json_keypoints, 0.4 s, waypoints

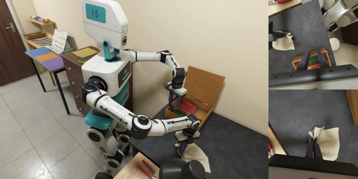R 564 -143 34, -2 0 -100, 83 55 -2, 3. L 460 63 193, 0 0 -100, -82 57 1, 34. Base. Camera 459 -761 883, -26 78 -58, 95 32 0
{"right": {"points": [566.6, -142.5, 154.3, 554.5, -149.3, 34.6, 573.7, -136.5, 34.2]}, "left": {"points": [460.3, 62.6, 312.9, 437.4, 78.4, 193.1, 481.9, 47.5, 192.8]}, "base": [0.0, 0.0, 0.000]}

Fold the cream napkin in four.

{"right": {"points": [574.8, -106.8, 154.3, 563.5, -113.9, 34.5, 582.0, -100.0, 34.1]}, "left": {"points": [459.9, 65.2, 313.0, 437.1, 80.9, 193.2, 481.5, 50.0, 192.9]}, "base": [0.0, 0.0, -0.053]}
